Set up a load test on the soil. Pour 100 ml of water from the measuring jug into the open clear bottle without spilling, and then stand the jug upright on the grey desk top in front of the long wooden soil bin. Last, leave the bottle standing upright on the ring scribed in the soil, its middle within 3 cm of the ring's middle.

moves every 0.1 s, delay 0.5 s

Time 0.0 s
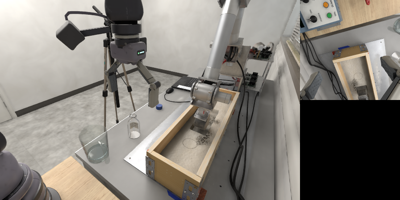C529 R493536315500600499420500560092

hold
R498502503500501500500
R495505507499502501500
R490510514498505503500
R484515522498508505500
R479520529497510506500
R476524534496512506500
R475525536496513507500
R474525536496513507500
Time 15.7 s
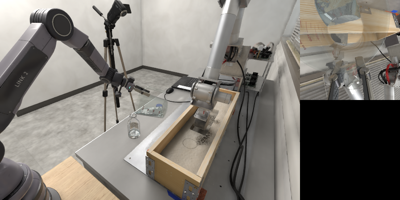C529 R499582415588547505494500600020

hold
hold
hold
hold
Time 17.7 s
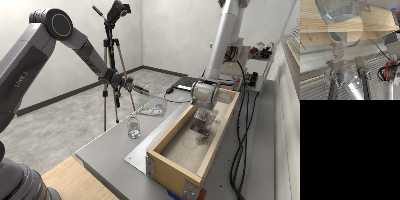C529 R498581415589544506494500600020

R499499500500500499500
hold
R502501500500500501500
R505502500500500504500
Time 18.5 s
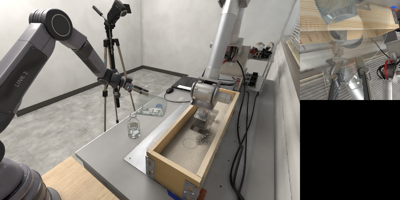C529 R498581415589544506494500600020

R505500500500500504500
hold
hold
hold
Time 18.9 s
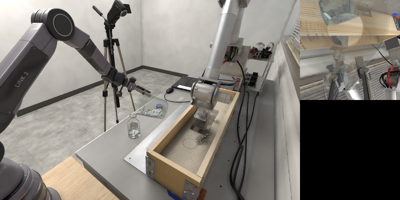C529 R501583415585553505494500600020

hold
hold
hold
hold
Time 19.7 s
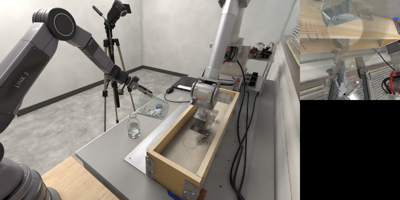C529 R503583415583556505494500600020

hold
hold
hold
hold
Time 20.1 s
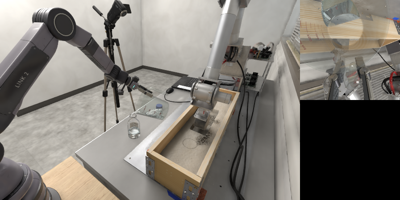C529 R503583415583556505494500600020

hold
hold
hold
hold
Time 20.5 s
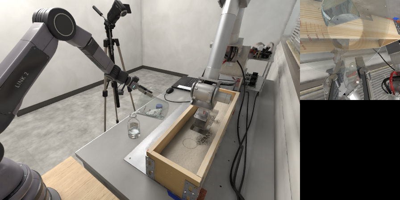C529 R503583415583556505494500600020

hold
hold
hold
hold
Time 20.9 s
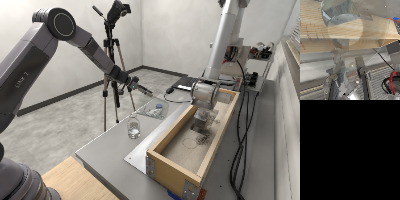C529 R503583415583556505494500600020

hold
hold
hold
hold
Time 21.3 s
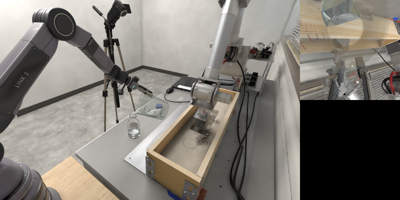C529 R503583415583556505494500600020

hold
hold
hold
hold
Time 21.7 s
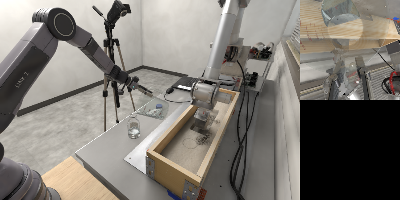C529 R503583415583556505494500600020

hold
hold
hold
hold
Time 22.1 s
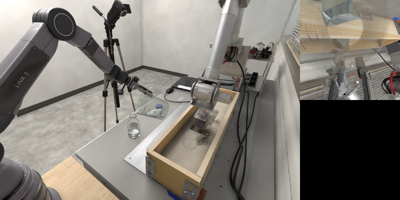C529 R503583415583556505494500600020

hold
hold
hold
hold
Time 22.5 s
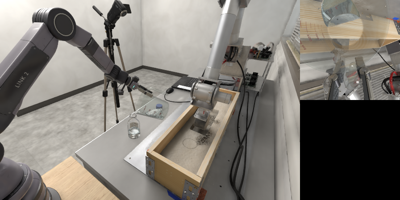C529 R503583415583556505494500600020

hold
hold
hold
hold
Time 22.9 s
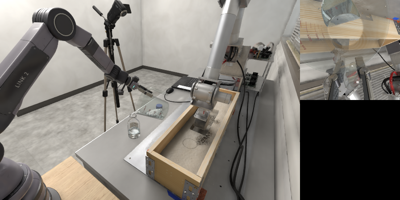C529 R503583415583556505494500600020

hold
hold
hold
hold
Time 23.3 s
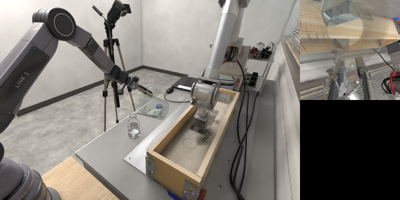C529 R503583415583556505494500600020

hold
hold
hold
hold
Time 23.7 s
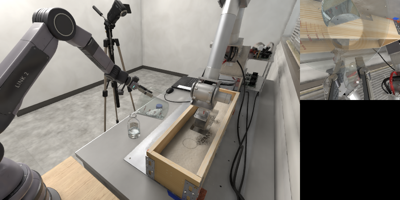C529 R503583415583556505494500600020

hold
hold
hold
hold
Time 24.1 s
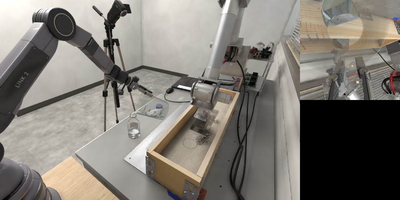C529 R503583415583556505494500600020

hold
hold
hold
hold
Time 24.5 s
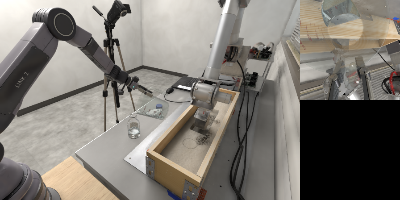C529 R503583415583556505494500600020

hold
hold
hold
hold
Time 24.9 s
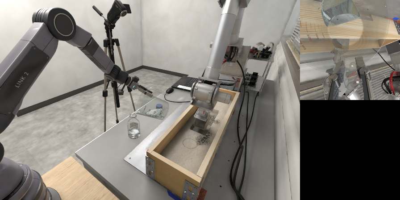C529 R503583415583556505494500600020

hold
hold
hold
hold
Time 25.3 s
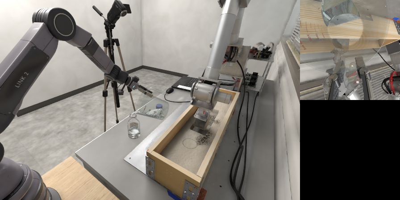C529 R503583415583556505494500600020

hold
hold
hold
hold
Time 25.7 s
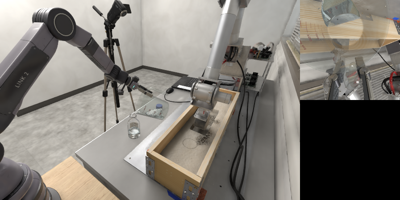C529 R503583415583556505494500600020

hold
hold
hold
hold
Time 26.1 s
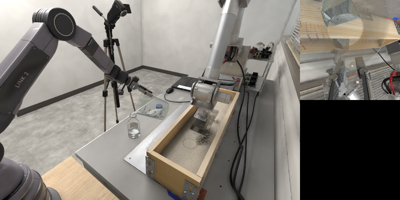C529 R503583415583556505494500600020

hold
hold
hold
hold
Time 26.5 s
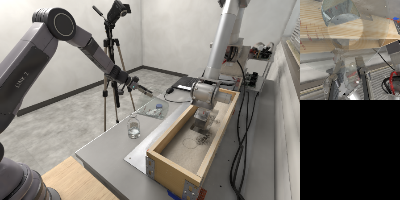C529 R503583415583556505494500600020

hold
hold
hold
hold
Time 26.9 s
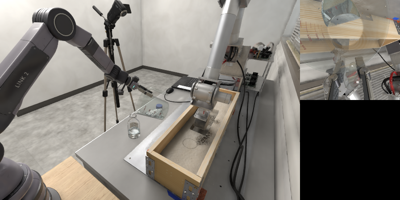C529 R503583415583556505494500600020

hold
hold
hold
hold
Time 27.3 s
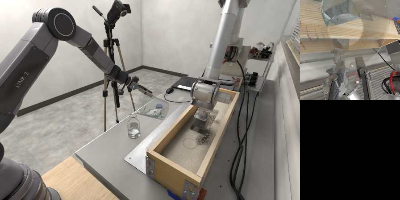C529 R503583415583556505494500600020

hold
hold
hold
hold
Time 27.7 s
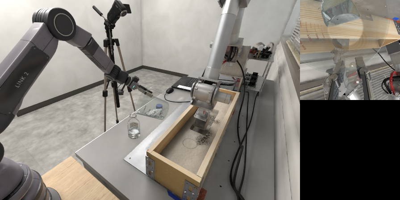C529 R503583415583556505494500600020

hold
hold
hold
R502499500500500501500
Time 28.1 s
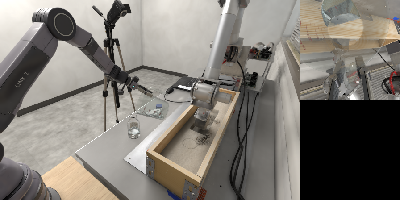C529 R503583415583556505494500600020

R505498501500500504500
R508497501500500507500
R511496500499500508500
R510493498499500511500
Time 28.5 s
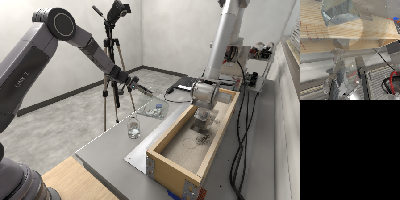C529 R503583415583556505494500600020

R507490496499500514500
R500487492499500515500
R492485488499500515500
R487483486499501516500
